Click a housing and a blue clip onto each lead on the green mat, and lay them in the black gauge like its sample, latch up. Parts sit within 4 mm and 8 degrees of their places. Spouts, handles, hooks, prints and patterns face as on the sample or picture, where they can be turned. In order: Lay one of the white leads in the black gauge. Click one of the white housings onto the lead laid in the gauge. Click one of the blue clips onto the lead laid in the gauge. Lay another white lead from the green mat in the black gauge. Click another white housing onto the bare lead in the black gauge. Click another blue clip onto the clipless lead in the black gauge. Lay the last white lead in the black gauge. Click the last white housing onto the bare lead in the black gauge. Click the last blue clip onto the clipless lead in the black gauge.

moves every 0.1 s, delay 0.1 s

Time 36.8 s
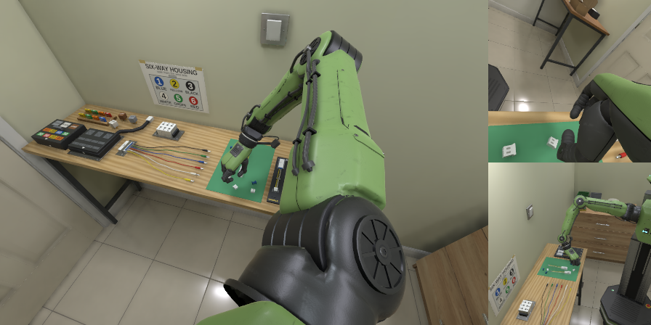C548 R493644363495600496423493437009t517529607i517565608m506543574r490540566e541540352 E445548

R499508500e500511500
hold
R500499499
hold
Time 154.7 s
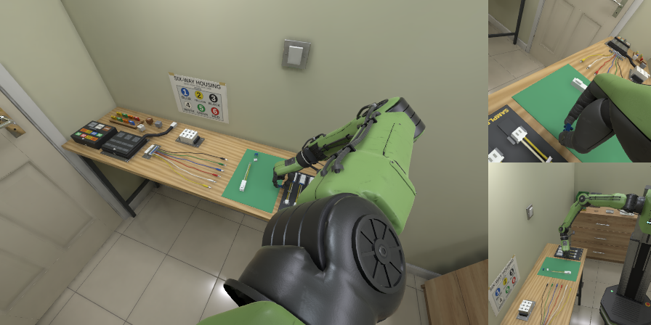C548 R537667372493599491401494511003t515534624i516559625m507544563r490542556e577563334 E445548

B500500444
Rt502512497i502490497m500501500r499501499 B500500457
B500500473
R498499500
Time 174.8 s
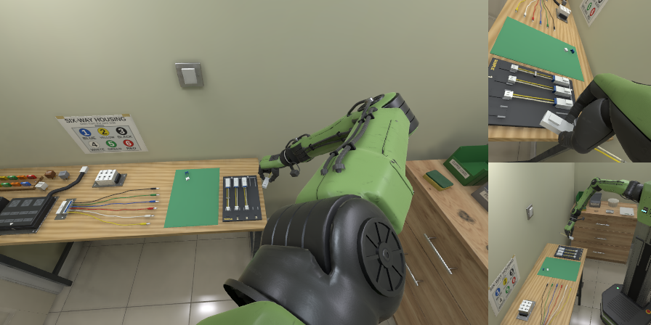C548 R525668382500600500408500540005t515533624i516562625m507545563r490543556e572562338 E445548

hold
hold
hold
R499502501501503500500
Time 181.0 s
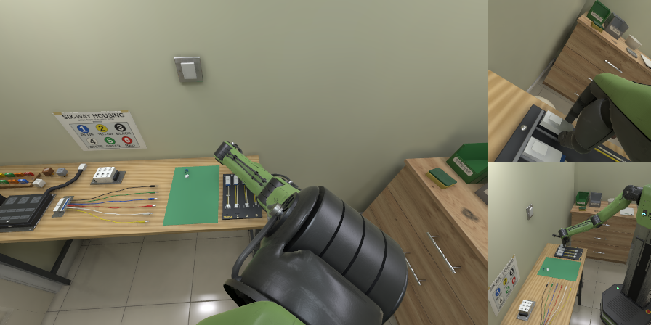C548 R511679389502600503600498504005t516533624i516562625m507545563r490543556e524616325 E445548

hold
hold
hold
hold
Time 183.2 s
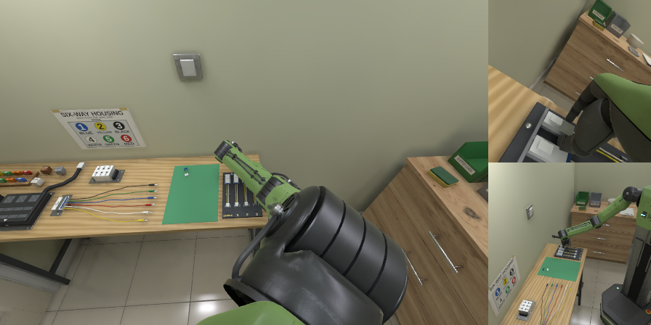C548 R511679390501600503600498504012t515528624i515567626m507543570r490540562e523615326 E445548

R499500500
hold
Rt501498500
hold
hold
hold
Rt500497501
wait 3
R499496499t500496501e500497500
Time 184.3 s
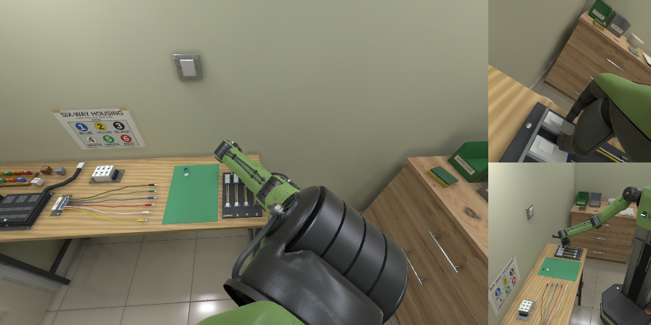C548 R510679390501600503600499504011t515528624i515566626m507543571r490540563e522615326 E445548

R499489499e500490500
R500483499e500483500
R501482500t499500500e501481500
R501486500t500502499m500500502r500500501e500485500
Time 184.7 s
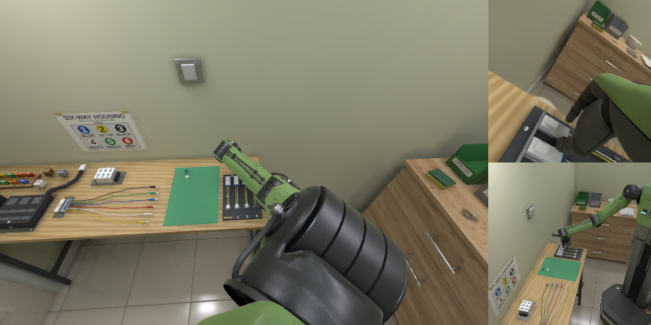C548 R510679390501600503600499504015t515525625i515566626m507543571r490540563e523615326 E445548

Rr500500502
R500499500m500500502r500500502
Rm499501502r500500502
hold
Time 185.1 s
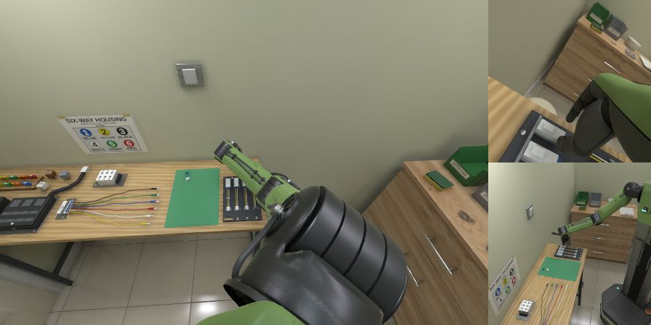C548 R510679390501600503600499504013t515527624i515566626m506543573r490540566e523615326 E445548

hold
Ri500501500
Rt499494501i499508501
Rt499481503i499521502
Rt500469500i500531499
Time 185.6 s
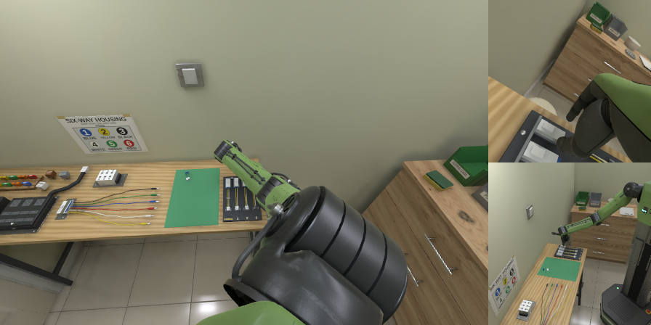C548 R510679390501600503600499504025t514520626i514576627m506544574r490540566e523615326 E445548

Rt501469497i501529496
Rt501479496
hold
hold
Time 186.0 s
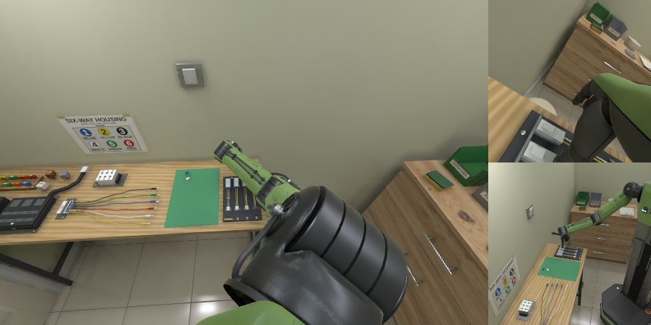C548 R510679390501600503600499504070t515489623i515605624m506544574r490540566e523615326 E445548

Rt500499500i500501500
hold
hold
hold
B500500502
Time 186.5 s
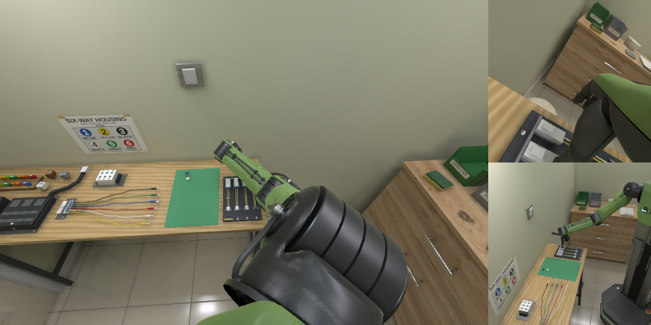C548 R510679390501600503600499504072t515488623i515606624m506544574r490540566e523615326 E445548

B500500509
B500500522
B500500537
R498499499 B500500550
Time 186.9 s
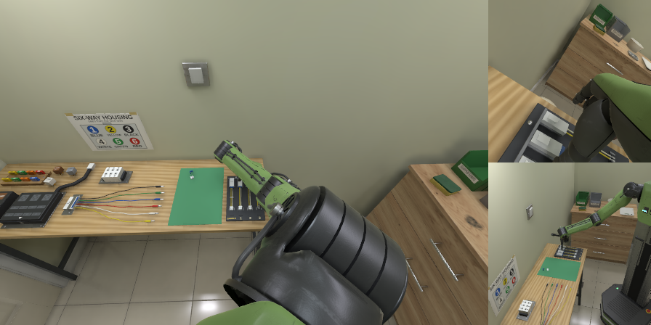C548 R510679390501600503600499504072t515488623i515606624m506544574r490540566e524615326 E445548

R498499499 B500500560
B500500568
B500500573
R499500500 B500500576
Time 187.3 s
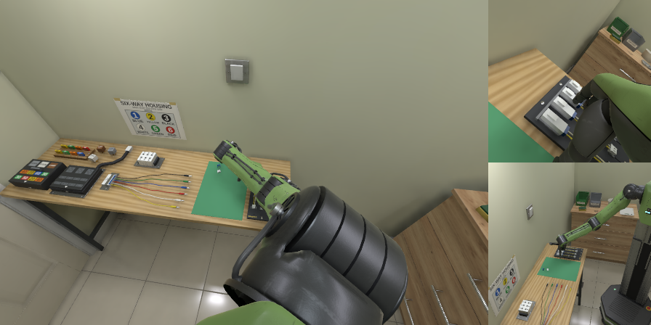C548 R510679390501600503600499504072t515488623i515606624m506544574r490540566e523615326 E445548

B500500575
B500500572
B500500566
B500500558
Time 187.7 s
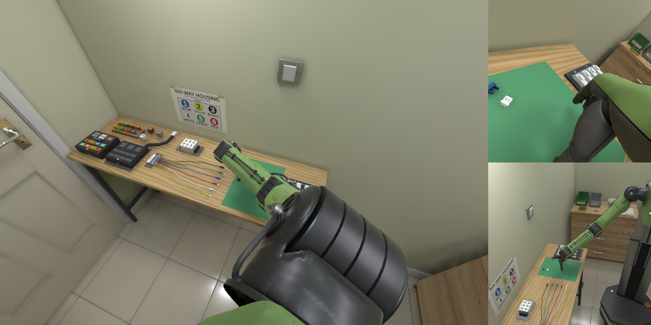C548 R510679390501600503600499504072t515488623i515606624m506544574r490540566e523615326 E445548

R501500500 B500500547
R501500500 B500500534
B500500521
R501500500
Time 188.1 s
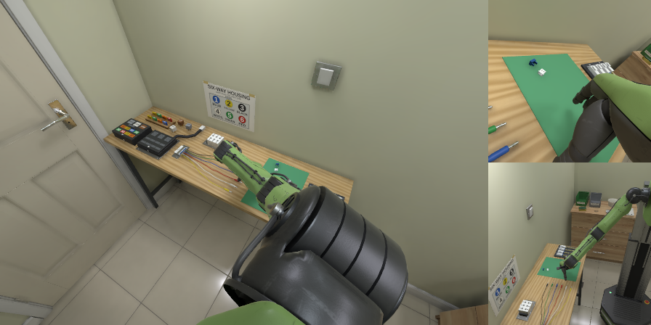C548 R510679390501600503600499504072t515488623i515606624m506544574r490540566e523615326 E445548

hold
hold
hold
hold
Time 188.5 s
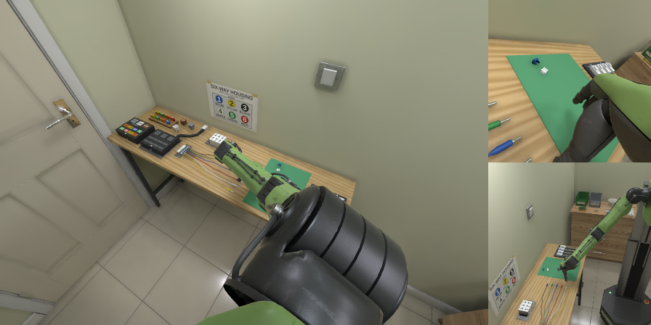C548 R510679390501600503600498504072t515488623i515606624m506544574r490540566e523615326 E445548

R507498506501501499500t500504501i500498500
R517497513503502498500t500515502i500490502
R527495520504503498500t500516499i500487501
R533494525505503497500t500513496i500485495
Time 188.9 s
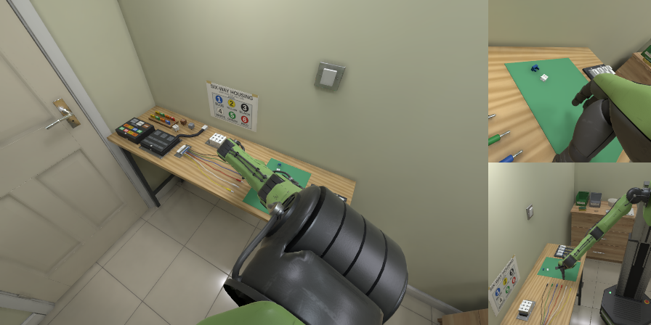C548 R517678395504600507600496501054t515501625i515596625m506544574r490540566e524613329 E445548

R538492528506504497500t500509490i500488490
R541490528507504497500t501511484i501487483
R540490526506504498500t501511487i501489488
R535491521506503498500t501512492i501490493
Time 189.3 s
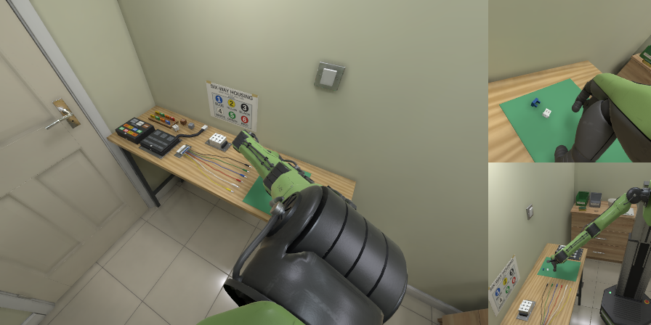C548 R534674407508599515600493495030t517515609i516577609m506544574r490540566e528606334 E445548

R527492516505502499500t501510497i501491498
R520494511504502499500t500505499i500495500
R511496506i501495500
Rt500499500
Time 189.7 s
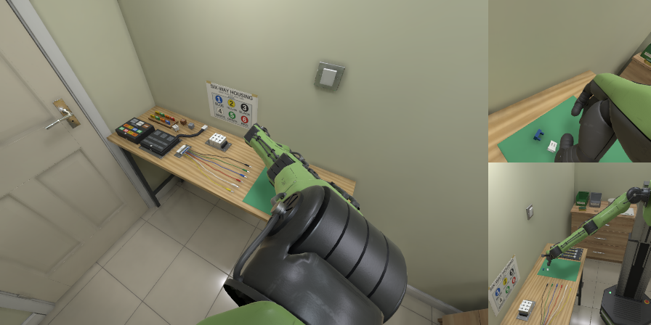C548 R543672413509598520599492492017t517524606i517569608m506544574r490540566e530603337 E445548

Rt500501500
Rt501503500
Rt500503500
Rt500502499i500497499m500500499r500500499
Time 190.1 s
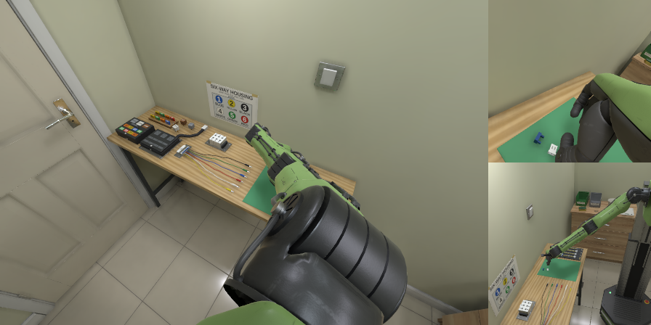C548 R543672413509598520599492492014t517526606i518567608m506544574r490540566e530603337 E445548

R500505499t500500499i500499500m501500500r500500501e500506500
R500514500t500502499i500497499m500500499r500500499e500514500
R499521500t500500501i500499500m500500501r500500501e500521500
R499521501t500503500i500497499m500500499r500500499e500522500
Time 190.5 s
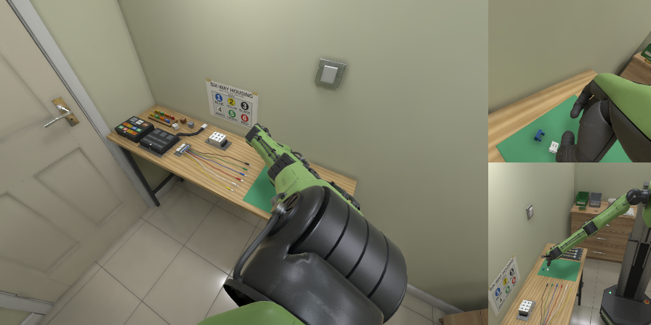C548 R543672413509598520599492492012t517527605i518565607m506544573r490540566e530602337 E445548

R500517500t500500501i499502501m500500501r500500501e500518500
R500509500e500510500
hold
hold
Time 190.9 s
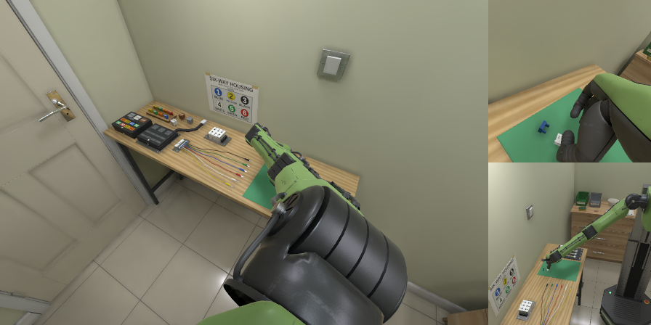C548 R543671413509598520599492492012t517528606i517566608m506544574r490540566e530603337 E445548

hold
hold
R500502500
R500507500e500507500
R500514499e501516500
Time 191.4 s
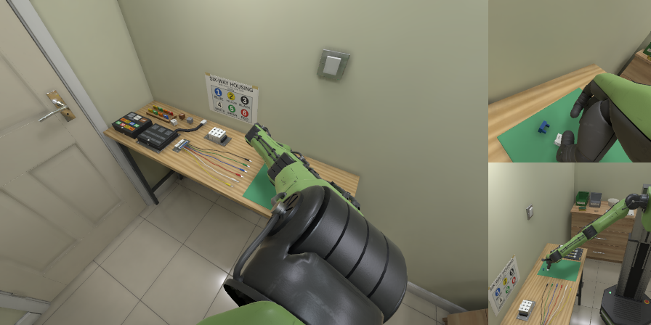C548 R543672413509598520599492492012t517528607i517566608m506544574r490540567e530604337 E445548

R500521500e500521500
R500524501e499522500
R499522500e500523500
R499515500e501517500
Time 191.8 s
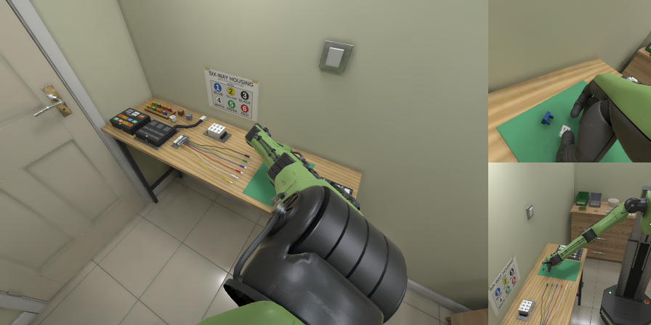C548 R543672412509598520599492492012t517528607i517566608m506544574r490540567e530604337 E445548

hold
hold
Rt501499501
hold
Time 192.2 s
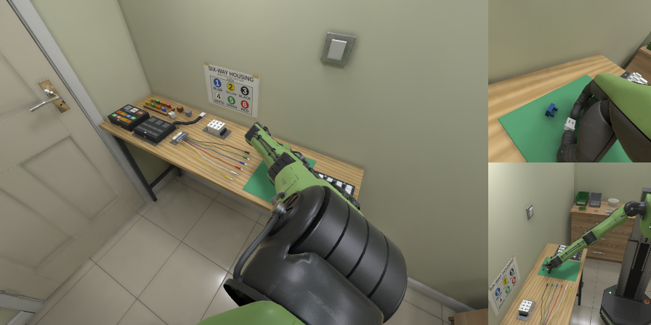C548 R542671413509598520599492492012t517528606i517566608m506544574r490540567e530603337 E445548

hold
Rt501504501i501495500
hold
Ri501495500
Rt500502500i500495500
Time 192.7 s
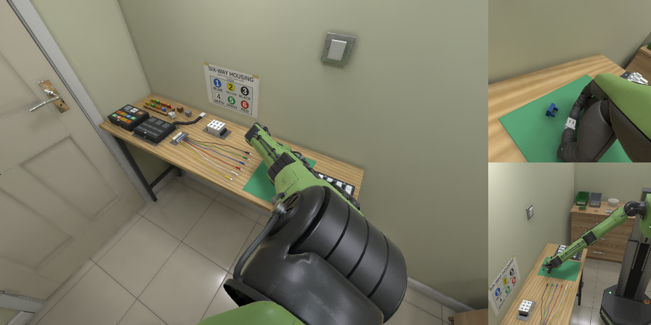C548 R542671413509598520599492492006t518532606i518562608m506544574r490540567e530603337 E445548

Rt500502500i500495500
Rt500502500i500498500
Rt500500499i500498498r500500499
Rt500503498i501496497m500500497r500500497
Rt500505497i501494496
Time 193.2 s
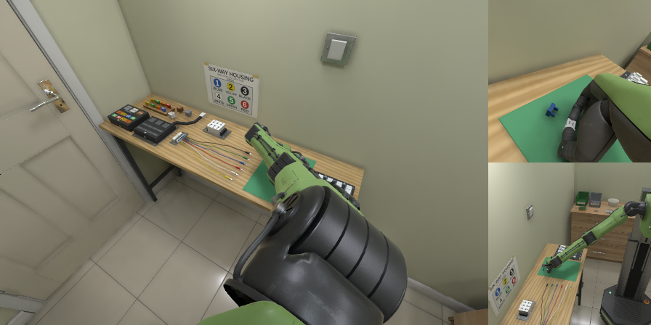C548 R542671413509598520599492492004t518532606i518559608m506544574r490540566e530603337 E445548

Rt500505498i501494497m500500497r500500497
Rt500506498i501492497m500500497r500500497
Rt500505498m500500497r500500497
Rm500500497r500500497
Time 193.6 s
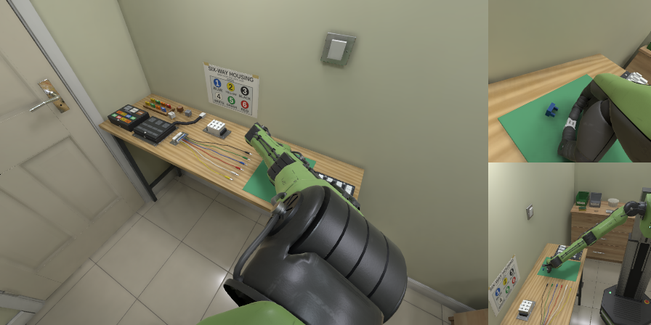C548 R542671413509598520599492492003t518533606i518559608m506544570r490540562e530603337 E445548

hold
Rm500500497r500501497
R501500499
R501495499m500500497r500501498e500494499
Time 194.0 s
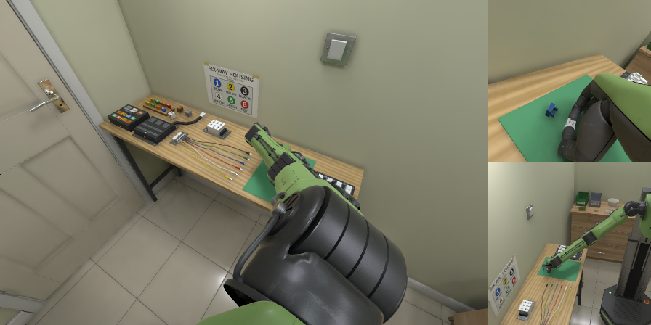C548 R542671413509598520599492492003t518533606i518559608m506544566r490541558e530603337 E445548

R501487500e500486500
R500480500t500503498i501495497m500501498r500501499e500480500
R500480499t500501499i501496498e500480500
R500485499m500500501r500501500e500484499
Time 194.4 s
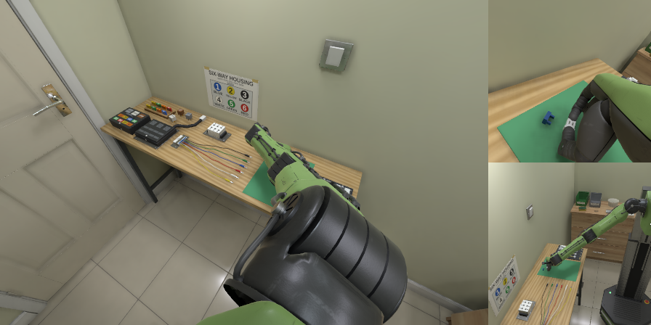C548 R543671413509598520599492492003t518533606i518559608m506545563r490542557e530603337 E445548

Rr500500501
R499499500m500500502
hold
hold
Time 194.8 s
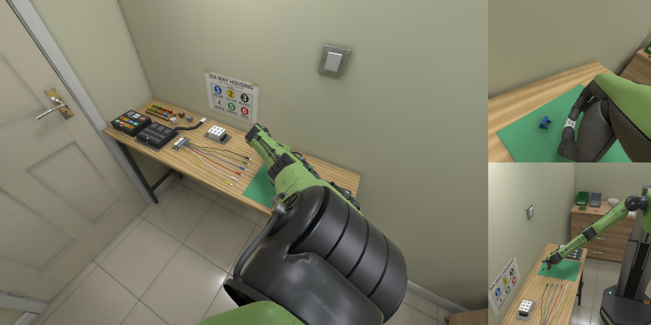C548 R542672412509598520599492492003t518533606i518559608m506545565r490542558e530603336 E445548

hold
R501499501500496499500
R501500503501492499500
R500500504501489498500
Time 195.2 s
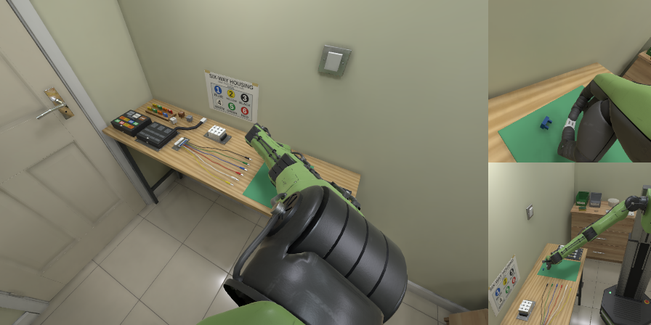C548 R543672413509597521600491497004t518533606i518559608m506545565r490542558e532604336 E445548

R499500504501485497500
R500499504501483497500
R501499504501482496500
R501499504501481496500
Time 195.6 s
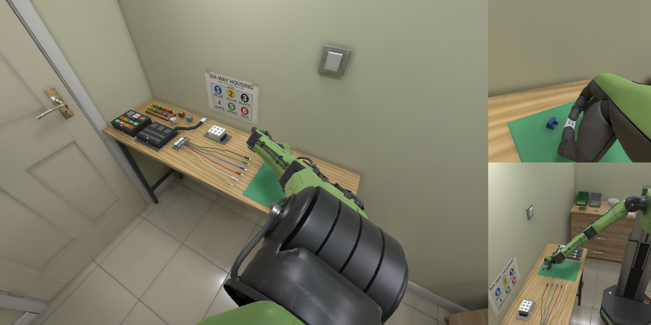C548 R543671415509597524597486520004t518533606i518559608m506545565r490542558e540606332 E445548

R501500503501481496500
R502499503501481496500
R502498503502481496500
R501499503502481497500
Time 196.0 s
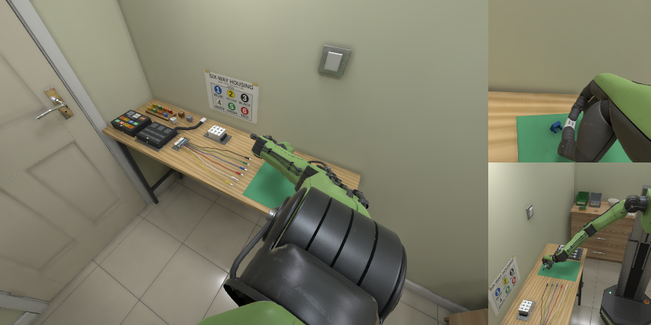C548 R543671416507596528586480546004t518533606i518559608m506545565r490542558e550606328 E445548

R501499502501481496500
R501499502501481496500
R501499501501481497500
R501499501501481497500
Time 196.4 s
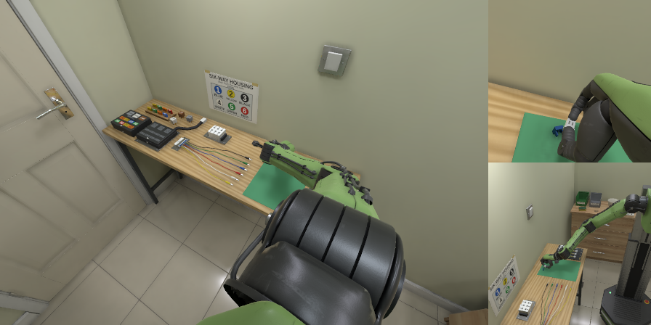C548 R544670417505595531571475566004t518533606i518559608m506545565r490542558e557604326 E445548

R500499500500482497500
R500499499500482497500
R499499498499481497500
R499500497499481497500
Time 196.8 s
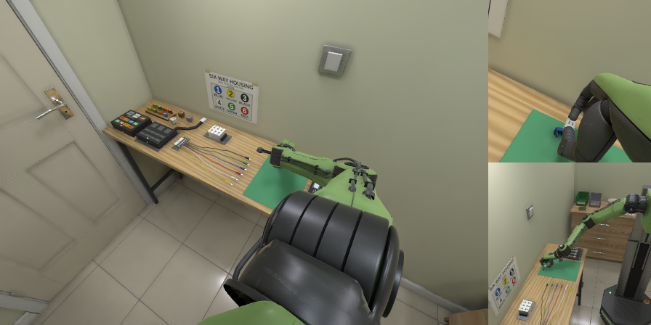C548 R544670417500595532546472584004t518533606i518559608m506545565r490542558e567597325 E445548

R499500497499481498500
R499501495498481498500
R499501494498481497500
R499501493497481498500
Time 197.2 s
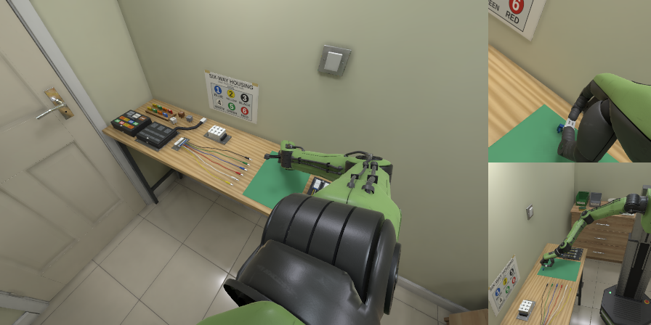C548 R543670416496596529523473593004t518533606i518559608m506545565r490542558e571592325 E445548

R499501492497481498500
R499501491497481498500
R499501490496482498500
R500500488496482499500
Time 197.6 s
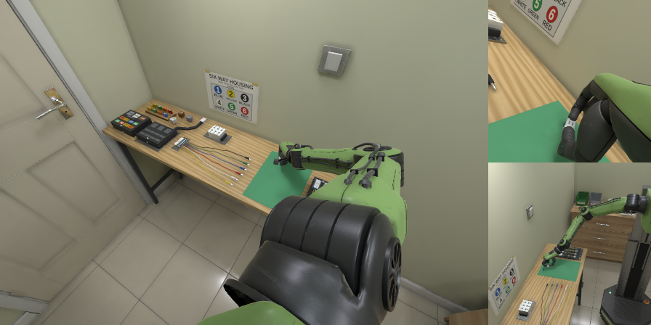C548 R542671411491597522492478597004t518533606i518559608m506545565r490542558e576584326 E445548

R501500487495481499500
R502500486495481499500
R502500485495482499500
R502500483495482499500
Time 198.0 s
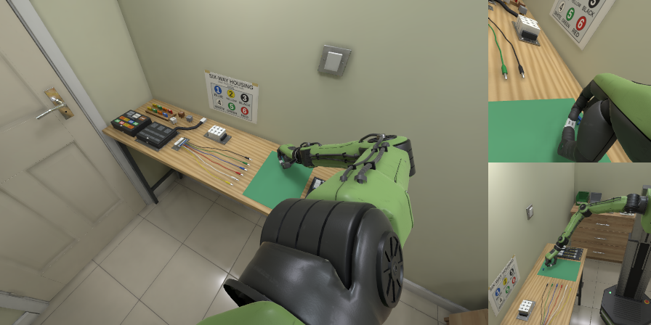C548 R543671406488598513468484593004t518533606i518559608m506545565r490542558e577579327 E445548

R503499483495482499500
R505498482495482499500
R505497481495482499500
R505497480495482500500
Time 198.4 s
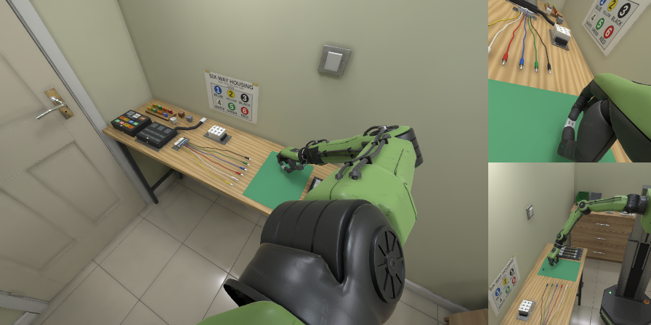C548 R544671398488599503444491582004t518533606i518559608m506545565r490542558e578575329 E445548

R506496479495482501500
R508495478495481501500
R509494477496481501500
R509494477496481501500
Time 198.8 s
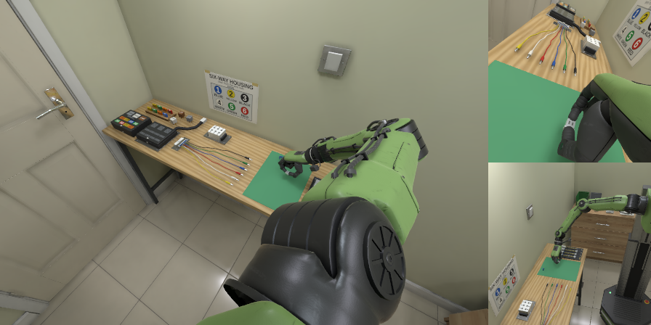C548 R548669388487599492422495562004t518533606i518559608m506545565r490542558e578570330 E445548

R509494477496482502500
R508494478497484503500t499502499r500500501
R507494481498486503500
R507495485499489502500
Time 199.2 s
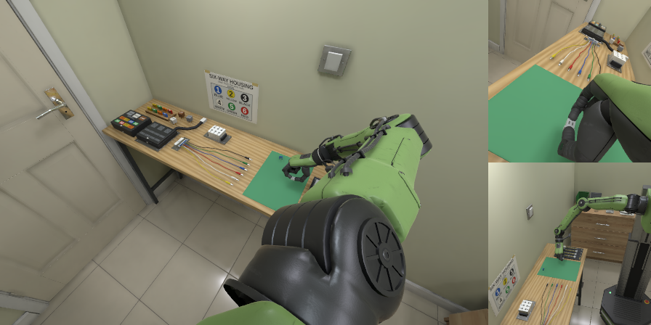C548 R551667378487598485409494542003t518533606i518559608m506545565r490542558e578569330 E445548

R505496489499492502500
R502498493
R500499497500498500500
R500499499500499500500
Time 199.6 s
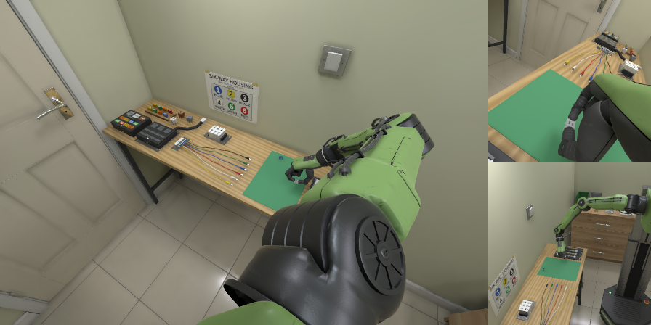C548 R553666375486598483406493534003t518533606i518559608m506545565r490542558e579568330 E445548

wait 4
R499500500
hold
hold
hold
R500502500
R500508500e500509500
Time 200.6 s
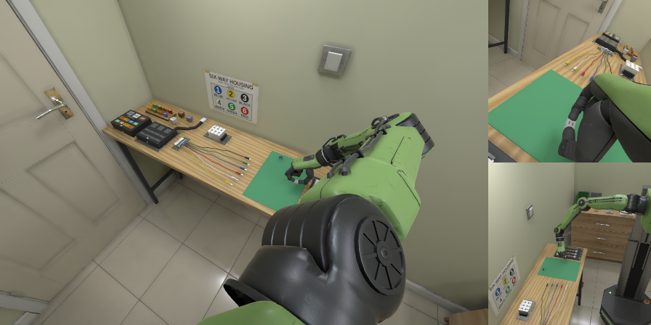C548 R552666375486598483406493534003t518533606i518559608m506545565r490542558e578569330 E445548

R500516500e500516500
R500520501e500521500
R500519501e500519500
R500511501e500512500
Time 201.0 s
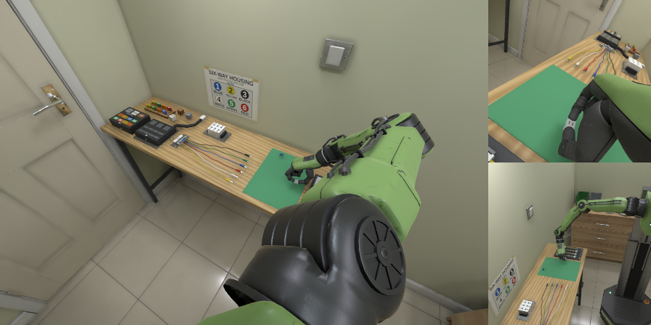C548 R553665375486598483406493534003t518533606i518559608m506545565r490542558e578569330 E445548

hold
hold
R499500499
hold
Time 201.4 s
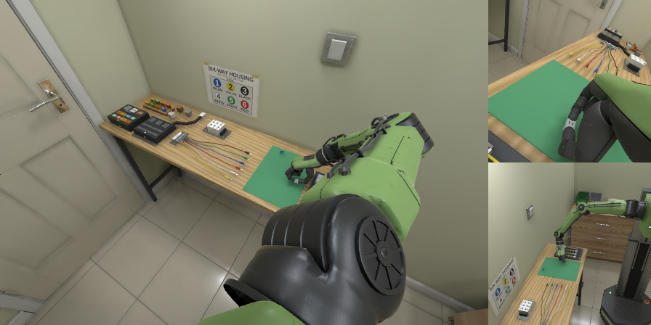C548 R553665376486598483406493534003t518533606i518559608m506545565r490542558e578568330 E445548

hold
R500502500
R500508499e500508500
R500514500e500514500
